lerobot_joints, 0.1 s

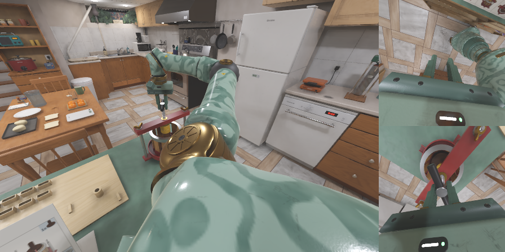R joints 64 112 -59 85 -117 114 25, 228 -681 293, 0 0 -100, 100 7 0, 23. L joints 123 59 -96 119 154 -123 62, 376 263 350, 0 0 -100, -66 -75 0, 26. Torso joints 391. Base. Head -86 35. Camera 54 -88 596, 6 -82 -57, -100 -7 0
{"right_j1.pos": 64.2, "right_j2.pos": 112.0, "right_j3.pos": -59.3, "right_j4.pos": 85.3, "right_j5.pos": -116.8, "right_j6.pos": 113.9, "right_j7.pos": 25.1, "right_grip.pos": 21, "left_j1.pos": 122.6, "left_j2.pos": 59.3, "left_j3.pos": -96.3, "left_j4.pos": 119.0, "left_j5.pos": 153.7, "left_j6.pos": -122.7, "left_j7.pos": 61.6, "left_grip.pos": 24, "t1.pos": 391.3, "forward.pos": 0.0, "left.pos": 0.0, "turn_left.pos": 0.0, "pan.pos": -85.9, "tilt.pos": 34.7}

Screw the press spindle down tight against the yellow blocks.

{"right_j1.pos": 65.1, "right_j2.pos": 111.7, "right_j3.pos": -59.8, "right_j4.pos": 85.2, "right_j5.pos": -117.5, "right_j6.pos": 114.5, "right_j7.pos": 38.3, "right_grip.pos": 0, "left_j1.pos": 122.6, "left_j2.pos": 59.3, "left_j3.pos": -96.3, "left_j4.pos": 118.9, "left_j5.pos": 153.7, "left_j6.pos": -122.7, "left_j7.pos": 61.6, "left_grip.pos": 24, "t1.pos": 391.2, "forward.pos": -0.1, "left.pos": 0.2, "turn_left.pos": 0.0, "pan.pos": -85.8, "tilt.pos": 34.7}
